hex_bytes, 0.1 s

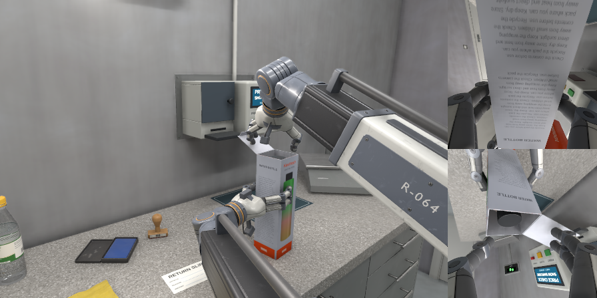R 134 169 777, 11 69 71, -93 -18 32, 93, tips 0 -56 145, 12 54 147, -12 54 147. L 141 300 765, 70 -12 70, -70 0 71, 76, tips 0 50 145, 12 -43 146, -12 -43 146. Camera 494, 0 24 97, 100 0 0

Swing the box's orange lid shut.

8499017CB8147C88222B38008008008008008008008008008007FF801800800800846800800800800800800800800800
